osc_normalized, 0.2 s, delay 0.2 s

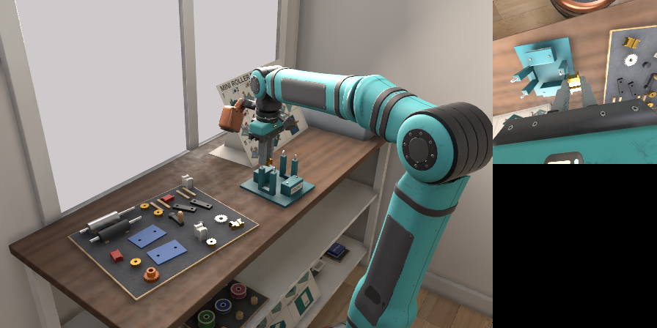R 421 -279 146, 0 1 -100, 23 97 1, 21. Camera 32 795 740, 34 -81 -47, -92 -39 2

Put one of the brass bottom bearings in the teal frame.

[-0.052, -0.256, -0.002, 0.003, 0.000, -0.035, 1.00]
